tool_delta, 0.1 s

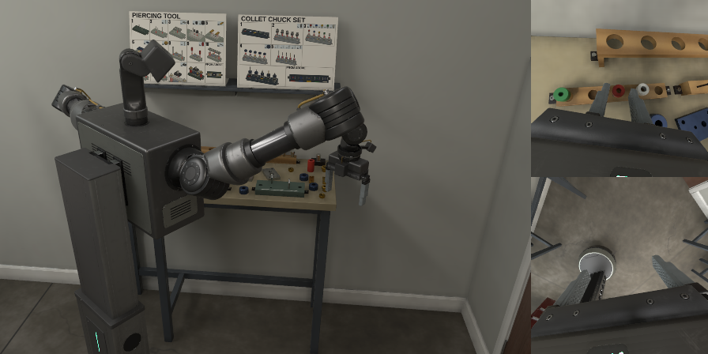R 248 715 1269, 0 100 0, 73 0 -68, 110. L -535 974 2085, 23 74 63, 94 0 -35, 34. Base. Camera 1032, 1 46 89, 100 -1 0

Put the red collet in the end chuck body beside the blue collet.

R500500500 L500500513500500500500 B500500500
